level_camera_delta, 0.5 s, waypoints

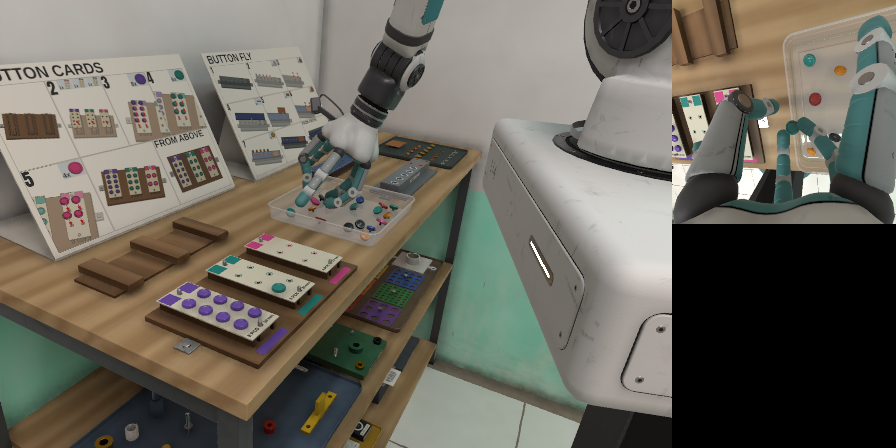R -2 310 823, -42 91 1, 91 42 -1, 34, tips 0 -23 145, 104 -34 136, 16 20 146, -16 21 146, -108 -35 134. Base. Camera 393, 3 41 91, 100 -8 0

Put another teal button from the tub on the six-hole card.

R475498371496438511498t500500500i500500500m498500500r502499500l500500500
